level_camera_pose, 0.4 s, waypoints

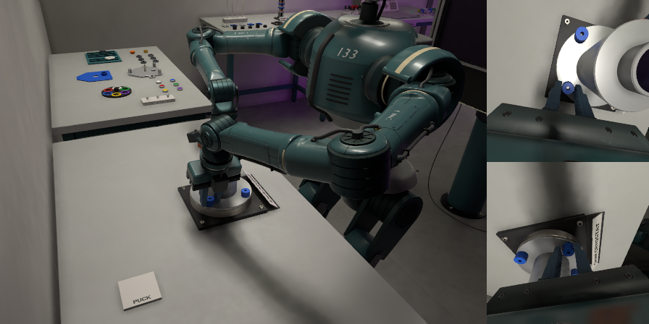R -22 538 862, 12 96 -26, 90 0 44, 24. L -66 539 733, -12 96 26, 90 0 43, 24. Base. Camera 593, 1 51 86, 100 -2 0
R494635466512596474590500544024 L484635433488596526590500543024 B500500500

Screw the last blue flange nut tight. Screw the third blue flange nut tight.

R495635466500596471600500502000 L483635433500596529600500501000
